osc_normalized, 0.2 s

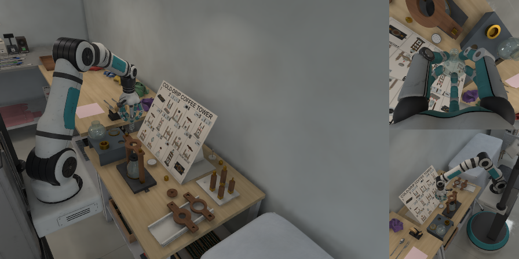R 482 381 309, 0 1 -100, 27 96 1, 43, tips 0 -28 147, 28 -9 147, 17 24 146, -17 25 147, -28 -10 147. Base. Camera 35 -762 1012, 51 67 -54, 82 -57 6

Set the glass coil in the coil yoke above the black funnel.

[-0.067, -0.265, 0.107, -0.002, -0.003, 0.023, 0.65, 0.000, 0.000, 0.000, 0.000, 0.000, 0.000, 0.000, 0.000, 0.000, 0.000, 0.000, 0.000, 0.000, 0.007, 0.002, 0.000, 0.000, 0.000]
